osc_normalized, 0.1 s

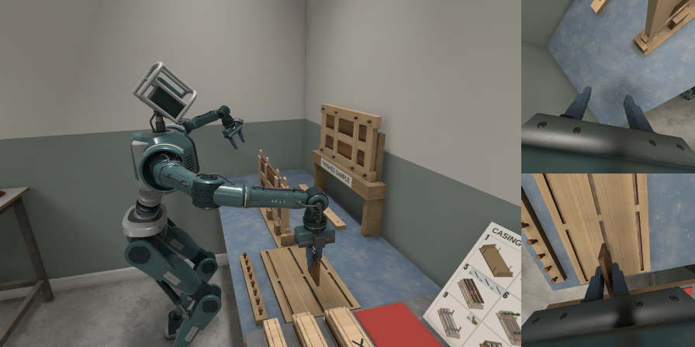R 483 -568 134, 0 0 -100, 100 0 0, 15. L 407 400 291, 40 11 -91, -74 -55 -39, 59. Base. Camera 179 -1281 692, 19 92 -33, 98 -21 -3

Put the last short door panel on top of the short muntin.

[0.005, 0.012, 0.111, 0.000, 0.000, 0.000, 1.00, 0.000, 0.000, 0.000, 0.000, 0.000, 0.000, -0.07, 0.000, 0.000, 0.000]
